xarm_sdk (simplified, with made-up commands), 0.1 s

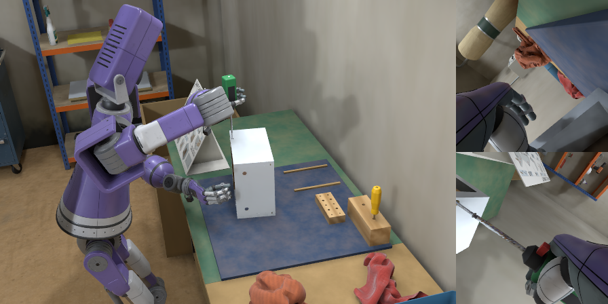R 483 161 1237, 100 6 -6, -7 100 -6, 0, tips 16 46 120, 21 58 121, 5 47 123, -13 64 123. L 373 -15 973, 97 -14 17, 15 99 0, 46, tips 15 -16 124, 21 -77 125, 4 -77 125, -12 -78 122. Base. Camera 134 -1541 1999, 14 86 -49, 98 -20 -6
right.set_servo_cartesian([483.1, 161.3, 1236.9, -135.2, 84.9, -131.4])
right.set_gripper_position(0)
right.move_thumb(15.6, 45.6, 119.6)
right.move_index(20.7, 58.2, 120.6)
right.move_middle(4.8, 47.4, 122.5)
right.move_ring(-12.9, 64.4, 122.6)
left.set_servo_cartesian([373.0, -14.7, 973.3, 0.4, 80.0, -8.0])
left.set_gripper_position(408)
left.move_thumb(14.9, -16.1, 124.3)
left.move_index(20.9, -77.1, 125.4)
left.move_middle(4.1, -77.3, 125.5)
left.move_ring(-12.4, -77.5, 121.8)
base.move(0.0, 0.0, 0.0)

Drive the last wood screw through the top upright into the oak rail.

right.set_servo_cartesian([483.5, 161.5, 1233.3, -137.3, 84.7, -133.5])
right.move_thumb(18.3, 81.5, 95.7)
right.move_index(20.3, 52.8, 119.0)
right.move_middle(5.0, 34.4, 115.6)
right.move_ring(-11.8, 54.3, 119.6)
left.set_servo_cartesian([372.8, -14.7, 973.3, 0.4, 80.0, -8.0])
left.set_gripper_position(406)
left.move_thumb(15.1, -15.8, 124.4)
left.move_middle(4.1, -77.3, 125.4)
left.move_ring(-12.4, -77.7, 121.8)
base.move(0.2, 0.0, 0.0)
